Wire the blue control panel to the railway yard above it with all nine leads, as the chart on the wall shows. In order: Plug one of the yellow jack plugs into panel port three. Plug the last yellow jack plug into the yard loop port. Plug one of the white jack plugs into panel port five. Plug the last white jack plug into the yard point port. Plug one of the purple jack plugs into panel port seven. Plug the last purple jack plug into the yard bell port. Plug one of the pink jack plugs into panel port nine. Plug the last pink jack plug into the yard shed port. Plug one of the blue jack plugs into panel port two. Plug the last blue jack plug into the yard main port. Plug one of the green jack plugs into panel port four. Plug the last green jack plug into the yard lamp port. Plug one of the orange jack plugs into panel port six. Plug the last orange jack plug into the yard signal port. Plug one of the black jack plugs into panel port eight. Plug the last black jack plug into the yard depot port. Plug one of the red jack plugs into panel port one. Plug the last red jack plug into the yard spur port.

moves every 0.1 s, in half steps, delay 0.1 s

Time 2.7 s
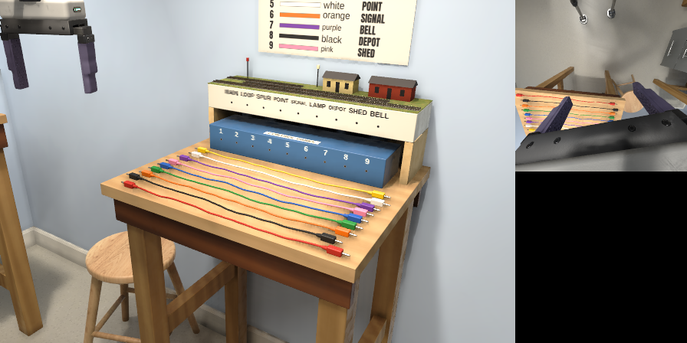C523 R420540417500600499403500523110e335511410

hold
B504498496
B514494485
B527488471
B539482458
B548477448
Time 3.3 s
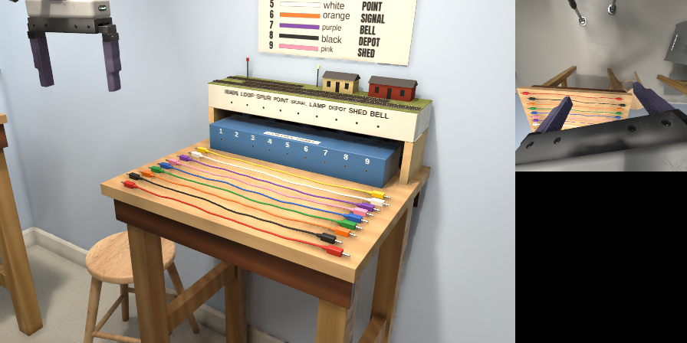C523 R437540422501600499405501530110e351511421

B553474441
B555473439
B553475441
B548477447
B540481456
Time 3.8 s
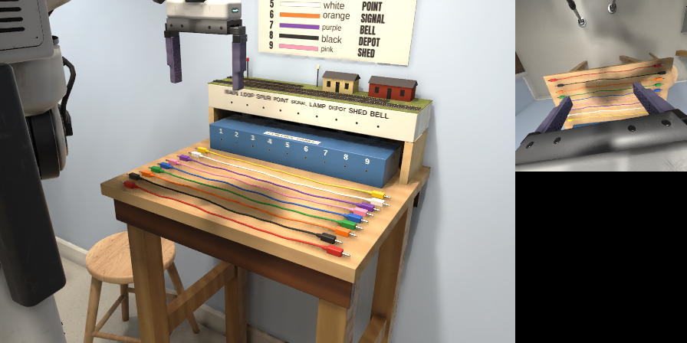C523 R481541429500600499412500548110e392511443

B529487468
B515493483
hold
hold
hold
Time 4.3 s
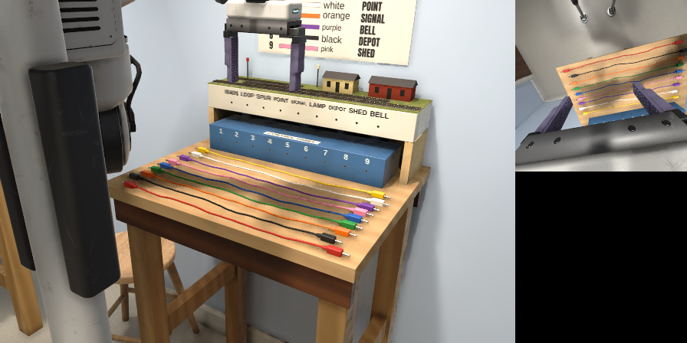C523 R500540429500600499416500555110e417511452

hold
hold
hold
hold
E509502
E533506
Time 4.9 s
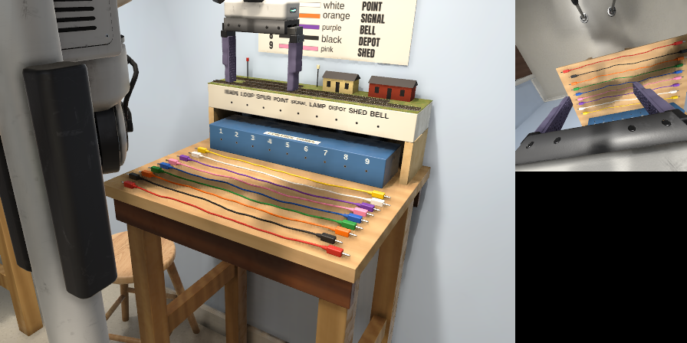C523 R499540429500600499416500555110e416511452

E565512
E592517
E601520
E588517
E558511
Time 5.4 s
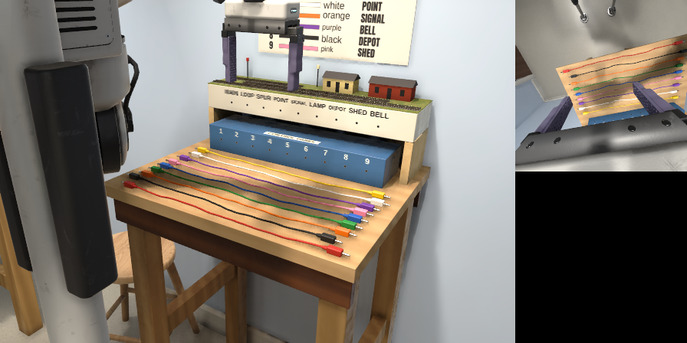C523 R499540429500600499416500555110e416511452

hold
hold
hold
hold
hold
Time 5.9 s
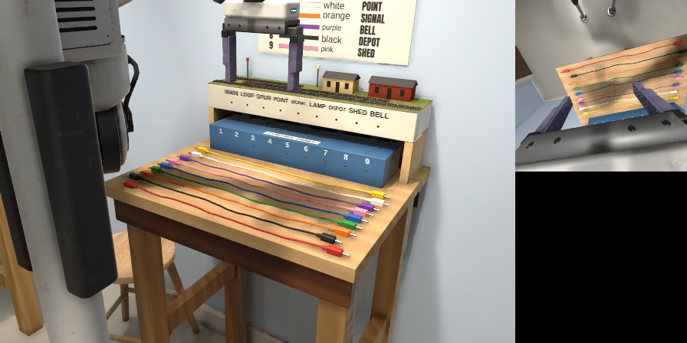C523 R499540429500600499416500555110e416511452

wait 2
R502500499
R504502495496498498500
R507504488492498496500e494502499
R508504483490496492500e493502497
R512504478487496492500e492504498
R517504472483494489500e493506500
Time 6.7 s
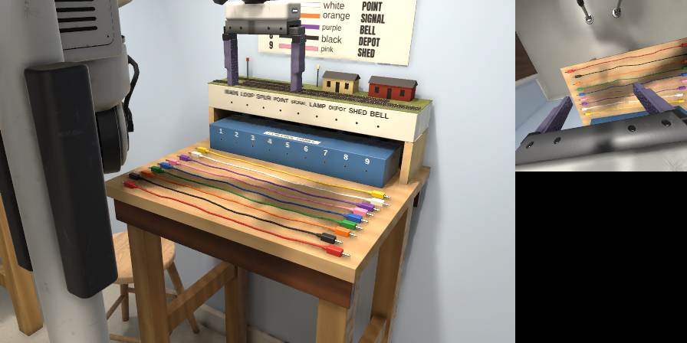C523 R500541427503600495416505553110e416511451

R520502465480492487500e490508499
R523498459475490483500e486510497
R527496454470488484500e484510498
R530490451466484481500e484512498
R533484448464482481500e482514498
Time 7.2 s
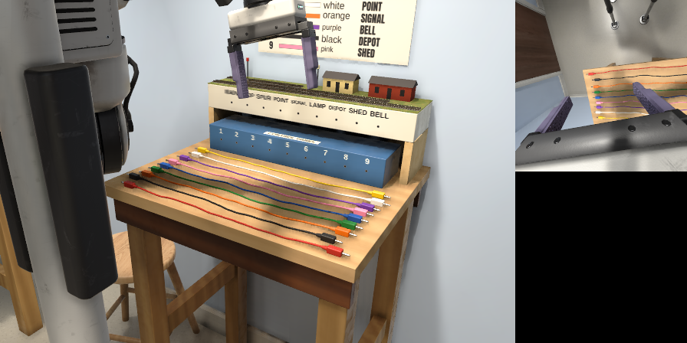C523 R506541417516596476414526543110e413513451

R534476446458480480500e478516495
R537466447454478480500e478516495
R539456450451474480500e476520496
R542446455446470480500e475518495
R542436463441468479500e471520493
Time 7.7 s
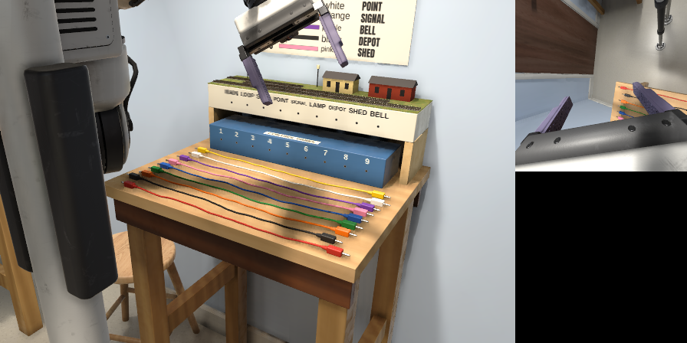C523 R516534403540575448415552510110e408516450

R543426474437466481500e471522493
R541418490436464482500e471524493
R540414507431460483500e470526491
R538410525427458483500e469526489
R532410546424456486500e468528488
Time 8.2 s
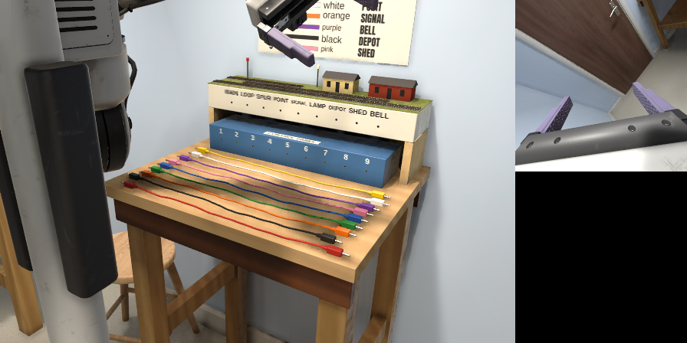C523 R527514398569531434430554452110e401521448

R528416568421454489500e470526486
R520426589420454491500e467526486
R511440608415452491500e468528485
R502458623410452494500
R496480632395456500500
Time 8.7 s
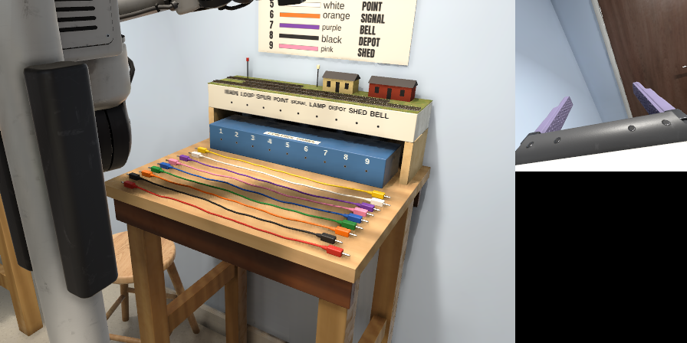C523 R534492421594481470469496405110e391528443

R497502616376470507500
R507518579368488510500
R517524541370502509500
R524528518375510506500e518490512
R525528505379512505500
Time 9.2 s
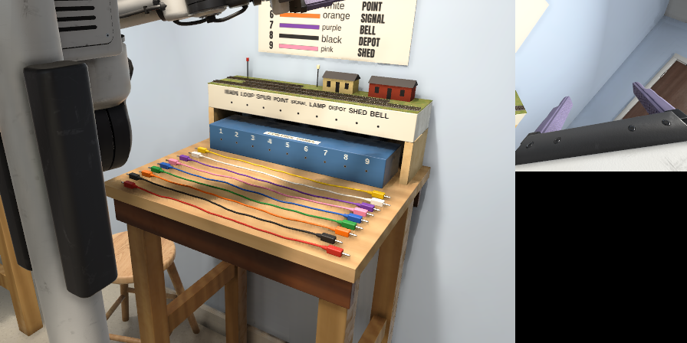C523 R535493442598480508486413452110e390529443

R523530499383512507500e518482510
R523532495384510509500e517478508
R521534491386506508500e519480507
R520538487388502511500e520482508
R517544489390496515500e517482508
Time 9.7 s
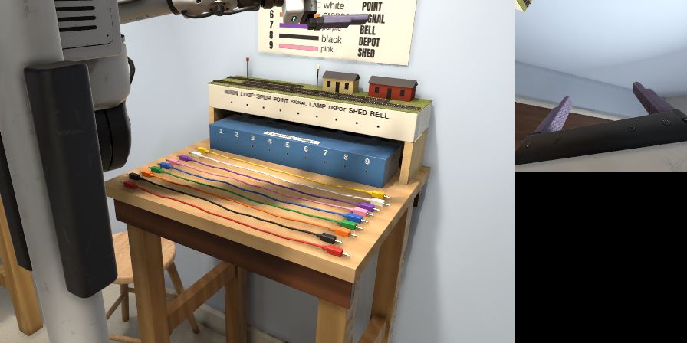C523 R542503442599500510493424565110e396524446

R509554496395488519500e518482505
R499570510402476526500e512484504
R483588528415466534500e509492503
R466594539434460538500e507500503
R454592542453458538500e501504502
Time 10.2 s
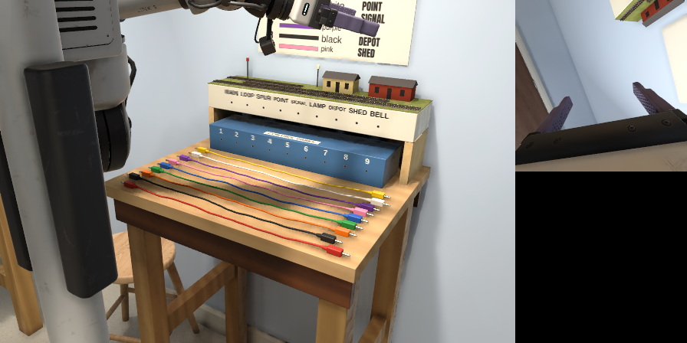C523 R541521445593534516483501598110e399522447

R446584538465460537500e501504502
R442576531469462537500e501502502
R440568525473464535500e504502502
R438562522478464531500e504502502
R438554519482468531500e504500502
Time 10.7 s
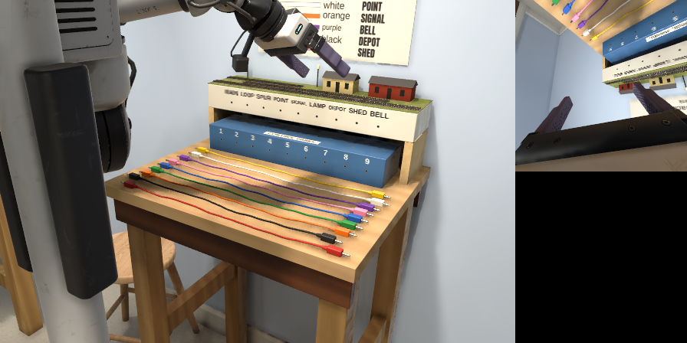C523 R526542453568568528446519582110e399524448

R441548515486472530500e504498502
R444542513490474528500e502502503
R447536511493478526500e504500502
R452530507494480523500e504498502
R458524506496484519500e506498501
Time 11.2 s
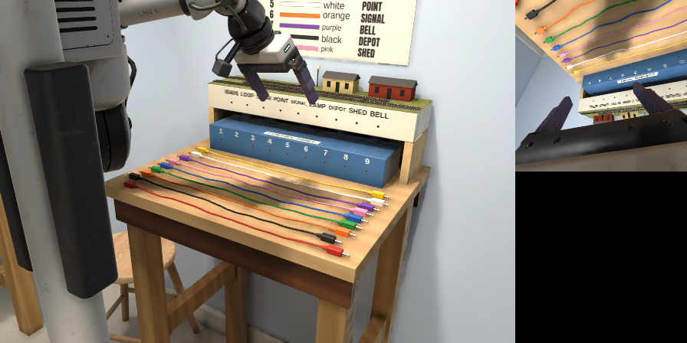C523 R512553456543584533426512566110e400525448

R463520505498486518500e501498502
R470516505498490516500e504500502
R476510504500492512500e501500502
R483506504500494507500
R489504502499496506500
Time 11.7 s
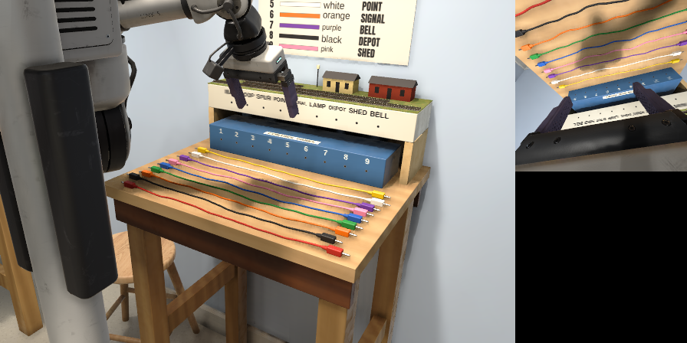C523 R503558458526590535418502557110e400525448

hold
hold
hold
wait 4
R488510522500486500460
R475520545502470499460
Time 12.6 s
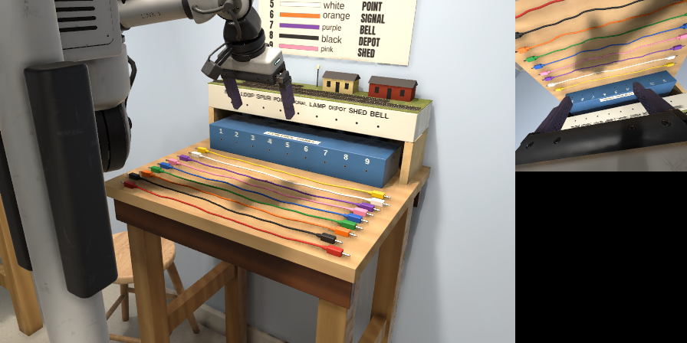C523 R502559458523591535417500555110e400524448

R468524557502464499460
R466524558500464500500
R466524558500464500500
R466524558500462500460e493502497
R468526557500462500460e499496498
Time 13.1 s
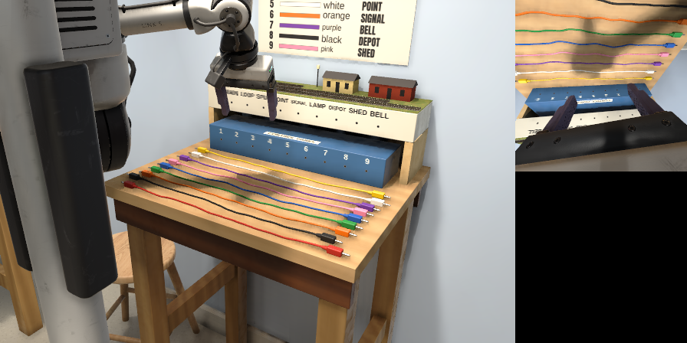C523 R493566474510591541403500524077e397526447

R468524557502462499460
R468524557503464501460
R468524557501464502471
R468524557500464500500
R467524555502462499500e505502504
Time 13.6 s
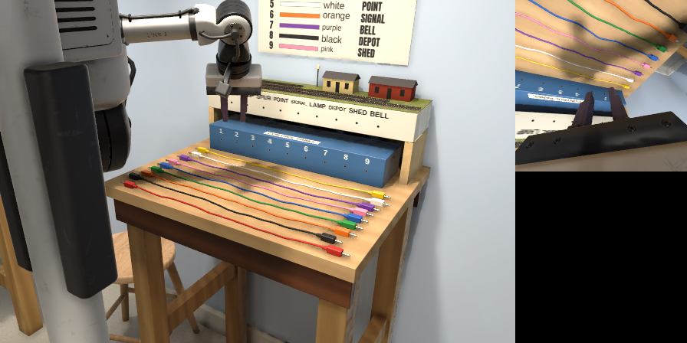C523 R485572488497591542400500493020e398527448

R467524555502462499500
R467524555500464500500
R467524555500464500500
R469524554503464501500
R469524554503464501500
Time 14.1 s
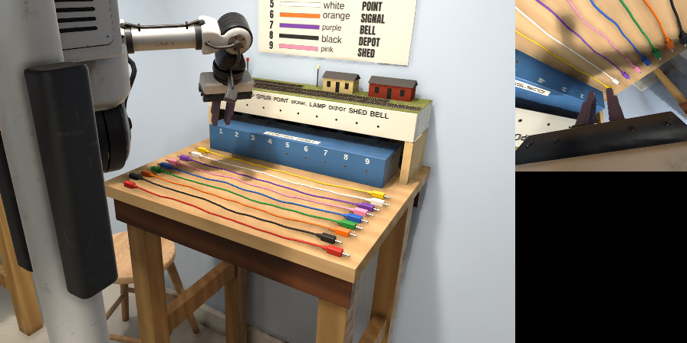C523 R477579503483591538409500459020e401529450

R469524554500464500500e519508511
R469526554500462500500e522506512
R467526552502462499500
R471530550502464499500
R471532547501466502500
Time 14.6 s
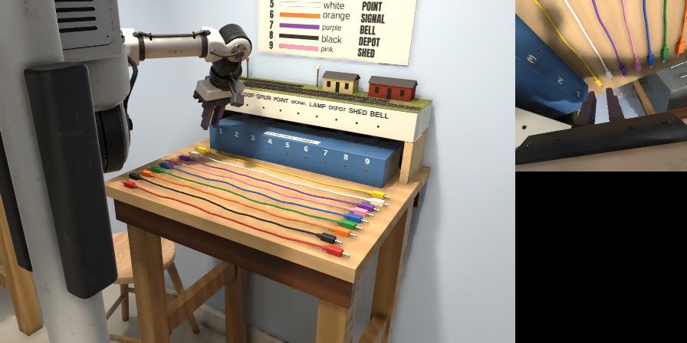C523 R468586517471591530428500431020e407533453

R479532538501474502500
R486530526500484500500
R491518515502492499500
hold
hold
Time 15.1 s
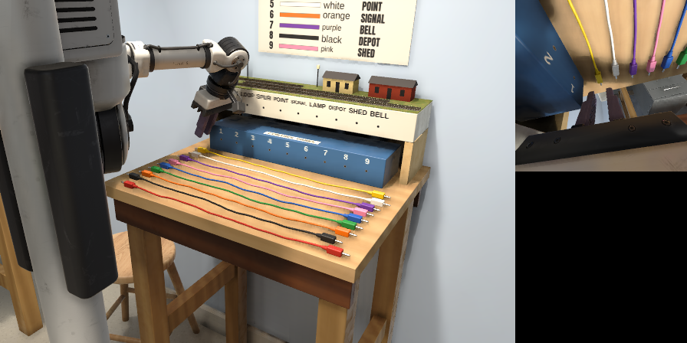C523 R463593526465591524444500417020e412538456

hold
hold
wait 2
R500514500
R500530500e500508500
R500540500498502501500
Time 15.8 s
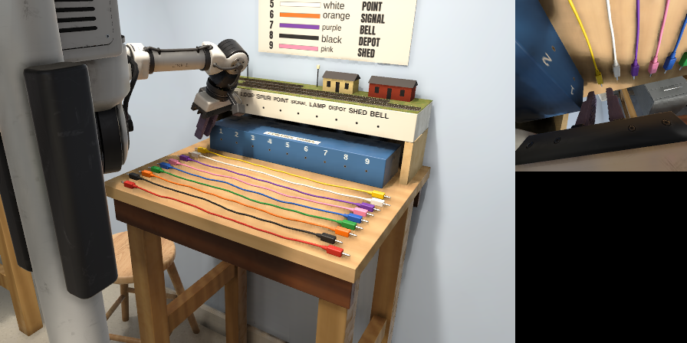C523 R463595526465591524444500417020e412538456

R500540500
R500534500
R500526500
hold
R500504500
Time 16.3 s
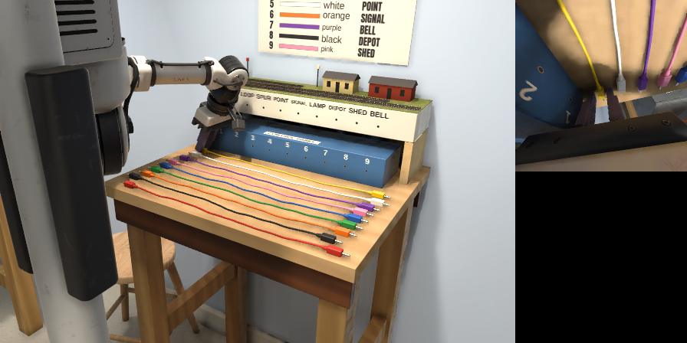C523 R463604526465591524443500418020e412543456

hold
R500500500500500500480
hold
hold
hold
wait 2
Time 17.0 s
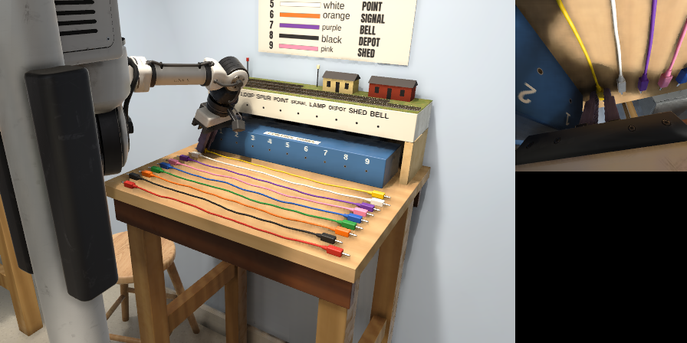C523 R463604526465591524443500418011e412543456

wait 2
R493476490500504500500
R490456481500510500500
R490450478500522500500e462466482
R494460480500532500500
R500466481500538500500
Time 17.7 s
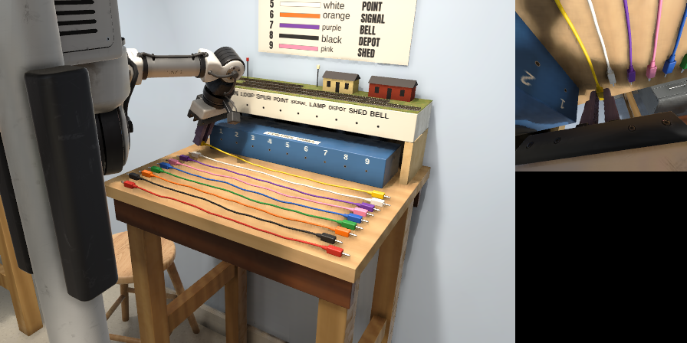C523 R461597523467591527437500423011e407539454

R505470478497540499500
R512472475497540499500
R519476474500538500500e472484483
R524484470500538500500e475484483
R528488470500540500500
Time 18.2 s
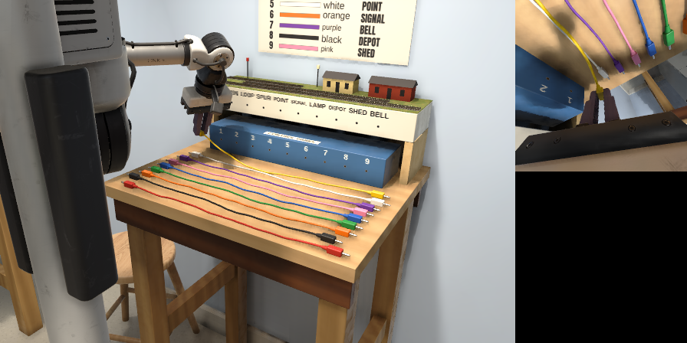C523 R464588516480590538412500453011e396533448

R531494470500540500500
R532494472500538500500
R535500473498538501500
R537502473499540498500e491502494
R537504473499540498500
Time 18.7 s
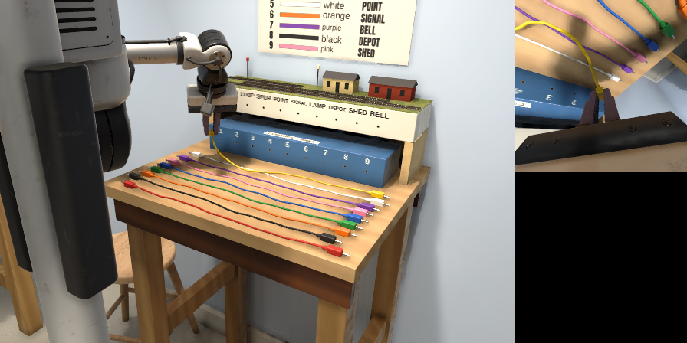C523 R473587508495590542401500488011e393534445

R537506476500540500500
R539510479500538500500
R541512483499538498500
R541516490499540498500e505514504
R540520500500540500500e506512506
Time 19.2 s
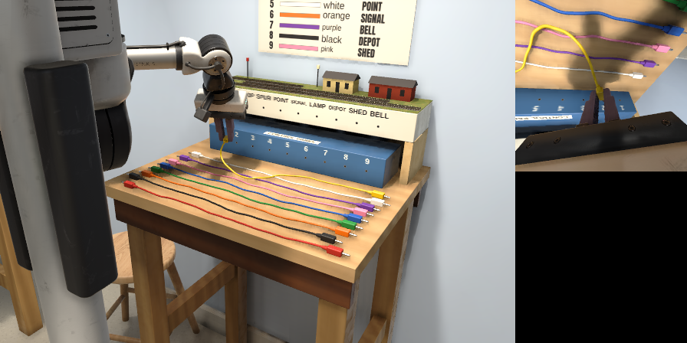C523 R482588503510590542402501521011e392536445

R535524510500540500500
R528526517500536500500
R523526523500526500500
R520524523500514500500
R512516514500506500500
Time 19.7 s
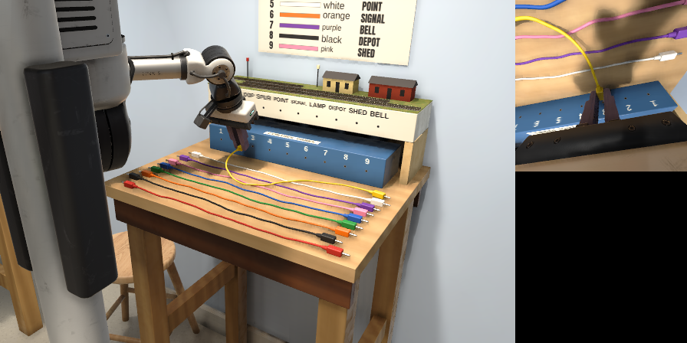C523 R491595506523590536414501552011e395541447

R503506505
hold
hold
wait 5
R502498503
R504498507
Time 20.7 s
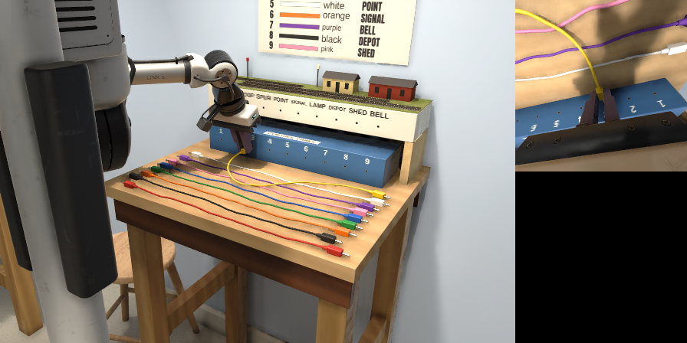C523 R492597508524590536416501554011e396543448

R505500508
R505500508
R507500510
R507500510
R505500511
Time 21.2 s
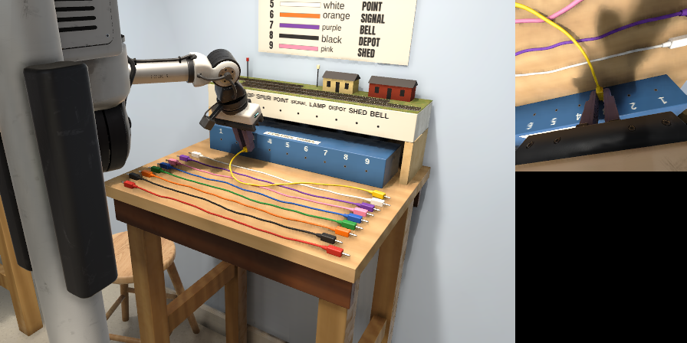C523 R494596510524591535416501554011e398543449

R506500513e506496506
R506500513e506496506
R509500513e508498504
R510500515e509500506
R508500516e508500504
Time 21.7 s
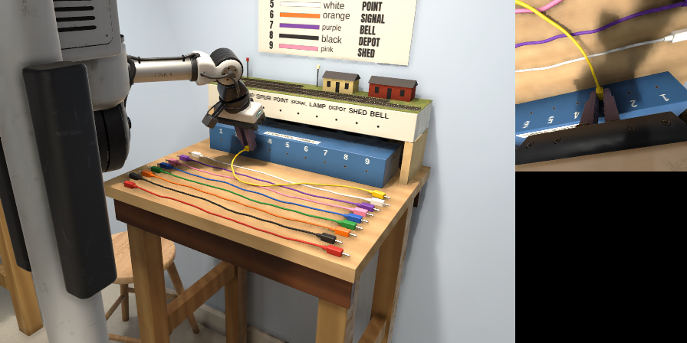C523 R495596512523591535416501554011e400542451

R504500509503500498500
R502500506
R500500500
hold
hold
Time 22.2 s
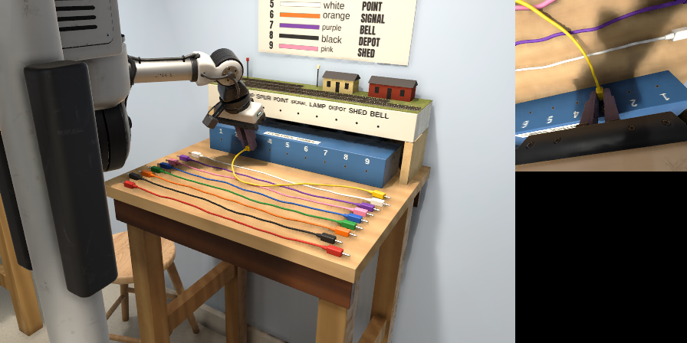C523 R495596512524590536416501554011e400542450

R500500500500500500515
R500500500500500500509
hold
hold
hold
hold
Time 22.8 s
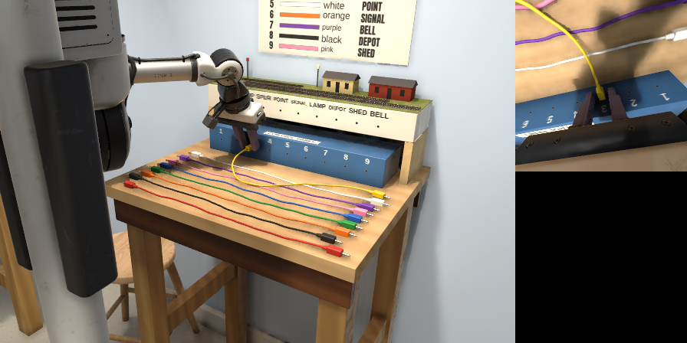C523 R495596512524590536416501554026e400542450

hold
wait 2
R492478484500502500500
R485456467501506502500
R495450456501518504500
R513460451498530508500e498468497
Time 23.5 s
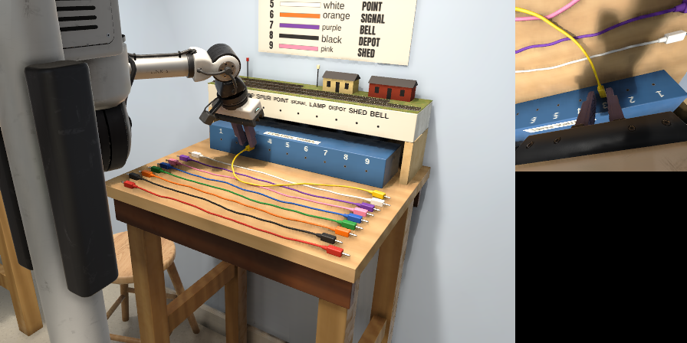C523 R493590507524590535418500557020e396539448

R533474452498536511500e517470508
R547486455498536511500e533478517
R554494458498536511500
R555498464498538511500
R556502465498538511500
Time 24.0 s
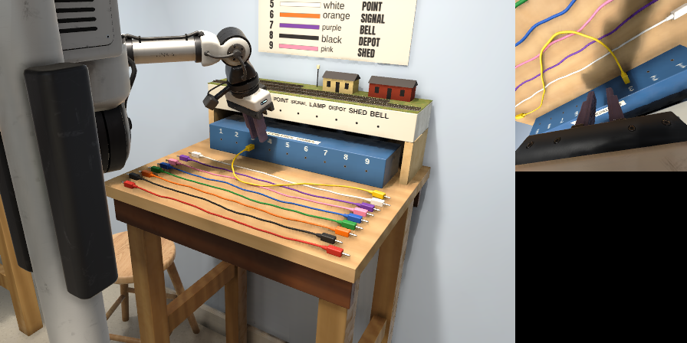C523 R502585496525593527438494578020e401534451

R558504464498536511500e550490522
R559504466499536510500
R557504467499536510500
R556504465498536511500
R556504465498538511500
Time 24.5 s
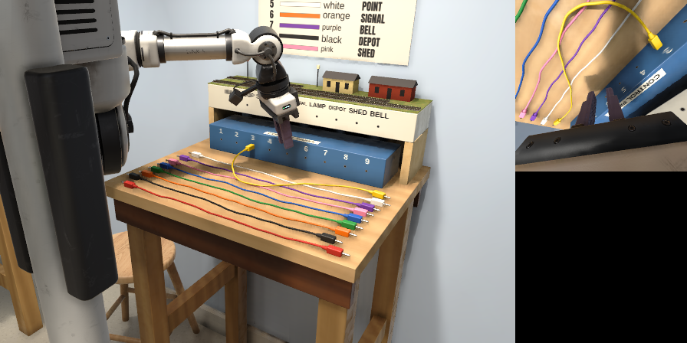C523 R518586487524596517469490595020e415533457

R557502467499538510500e563494516
R556502465499536510500e564490513
R556502465499536510500e567492511
R556504465498536511500e570496509
R556504465499536513500
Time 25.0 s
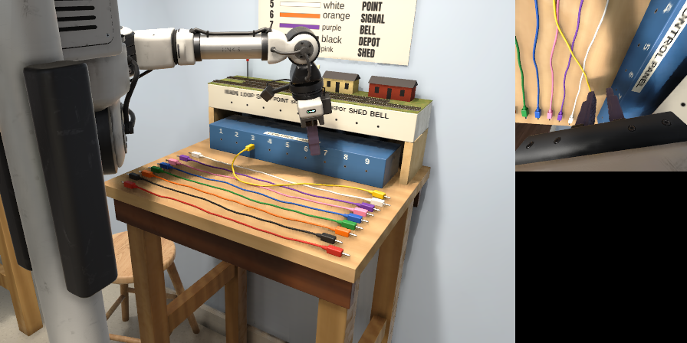C523 R534587476518598508507490599020e435532461

R556502465499536510500
R556502465499538510500
R556504468499538510500
R556506468498536511500e575496494
R556508468498536511500e577494490
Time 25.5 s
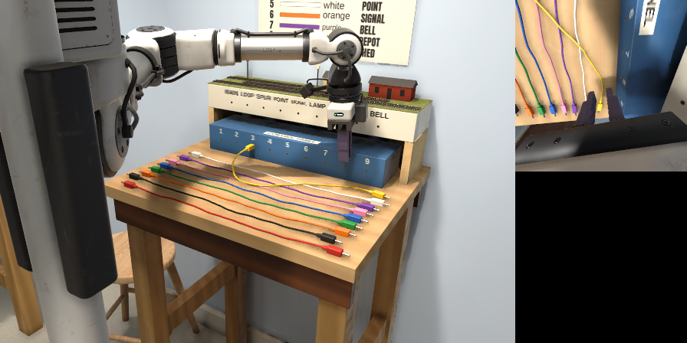C523 R549588467509600502542494591020e455532461

R555510467499536510500
R551516469499534510500
R541522475500528507500
R530526483501518504500
R516518492501508502500
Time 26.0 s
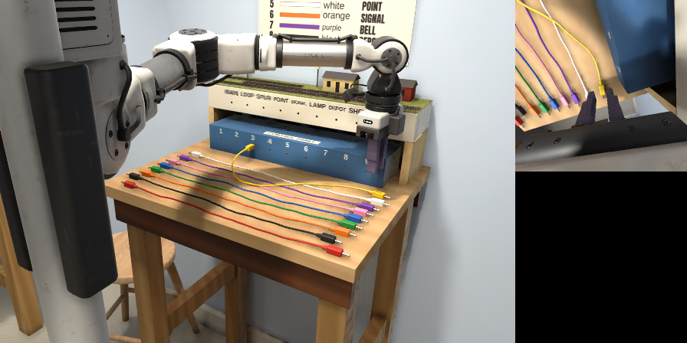C523 R562593460501600500567500575020e471534458

hold
R500500500500500500500
hold
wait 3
R501514497
R499530496
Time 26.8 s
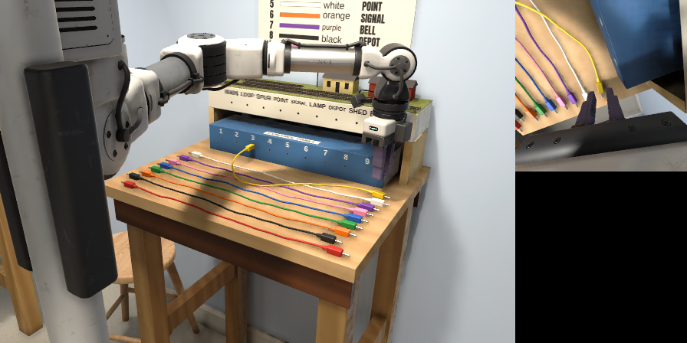C523 R563594459500600500568500573020e472535458

R499540496e498514501
R501540497
R499534498
R500526500
R500514500
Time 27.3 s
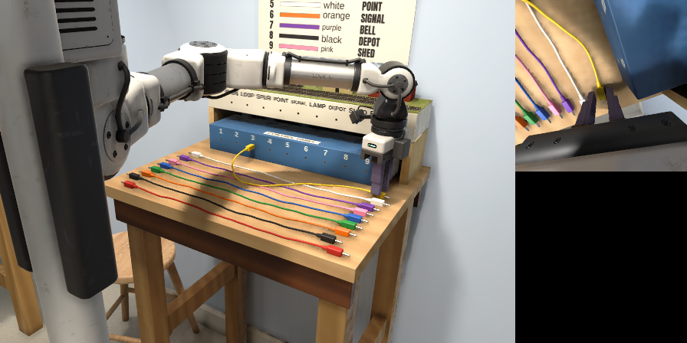C523 R563603458500600500568500573020e472539458

hold
hold
R500500500500500500480
hold
hold
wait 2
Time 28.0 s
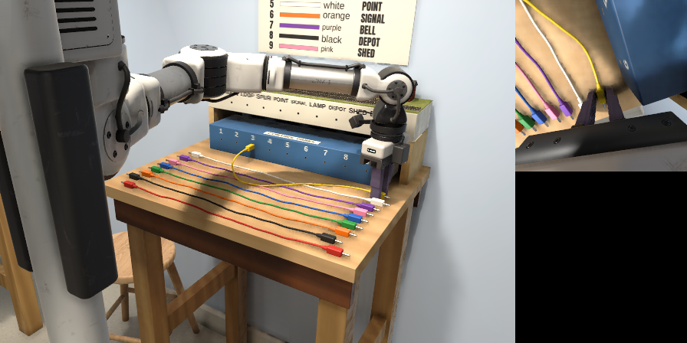C523 R563605458500600500568500573013e472540458

hold
hold
hold
R496470493500496500500
R488440486500490500500e489468502
R478422488500478500500e481456503
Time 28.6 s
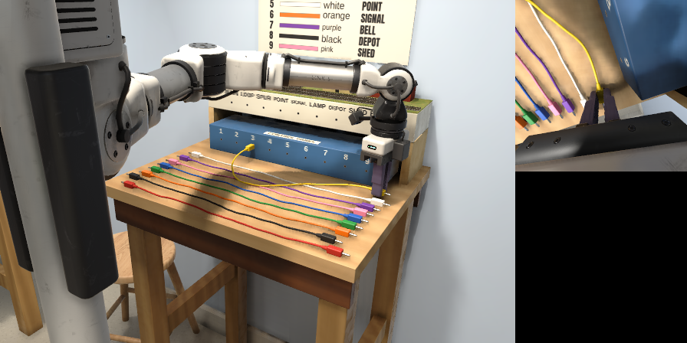C523 R563601457500600500567500575011e472539458

R468422495498468501500e473452503
R456432510498464501500
R443442526498462501500
R435460540500462500500
R431474548500462500500e435480507
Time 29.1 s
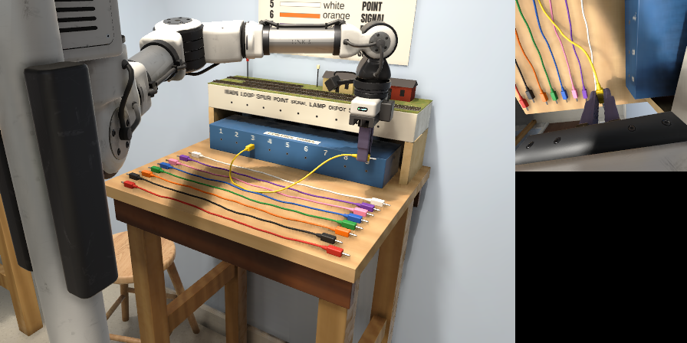C523 R551583460500600500541500591011e462528460

R430484553498462501500
R431486555498462501500
R431486555500462500500e438492500
R430486553500462500500e438488497
R430486553500462500500e442488495
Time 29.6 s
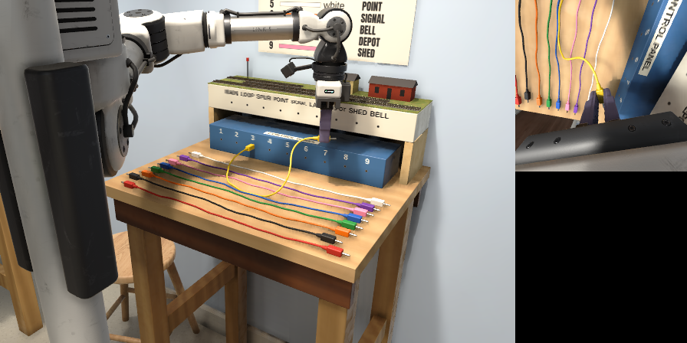C523 R533578474500600499507501600011e445525461

R431488555500462500500e446490495
R429488556500462500500e448494494
R429486556498462501500e451492491
R430486553499462503500e455492489
R430486553501462502500e457494490
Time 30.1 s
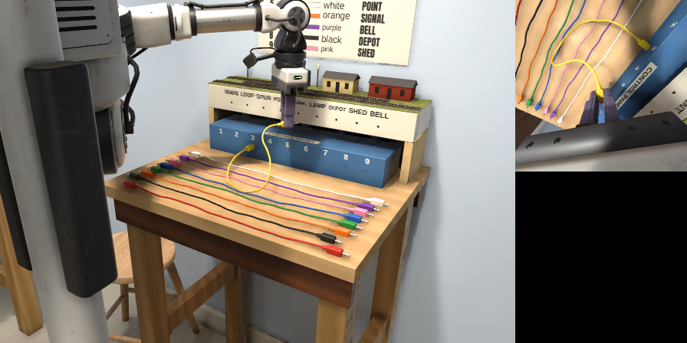C523 R514575489501600498472502596011e430523459

R431486555500462500500e459492489
R431486555500462500500e463490488
R431488555500462500500e469492489
R432488557500462500500e472494490
R437490561501462502500e484496494
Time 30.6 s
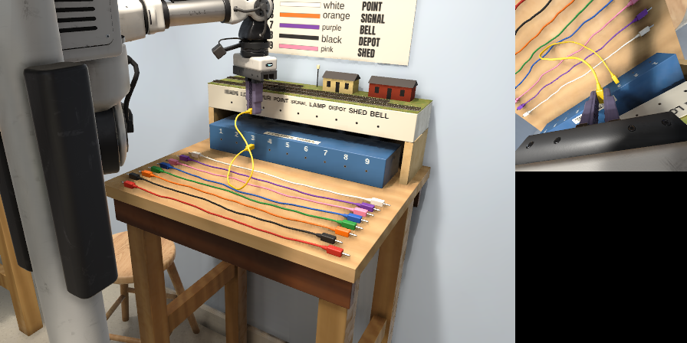C523 R494571505501600498437502578011e418520455

R445496565501464502500e497502499
R467510570500464500500e517510508
R489520571500466500500e538514514
R508524557501478502500
R518522538503490501500
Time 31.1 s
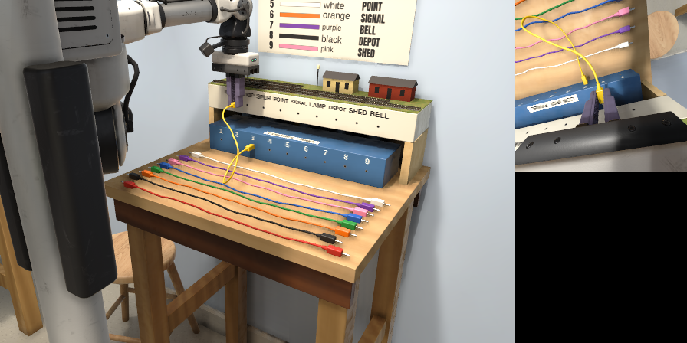C523 R486573521501600498417502556011e421522457

R515514519
hold
R500498500500500500500
R500498500
hold
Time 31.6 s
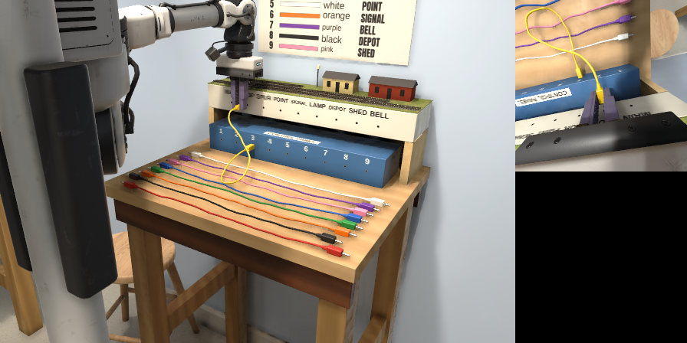C523 R488575525501600499416501554011e427524459

hold
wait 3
R504502502
R506502506
R507502507
R505500508
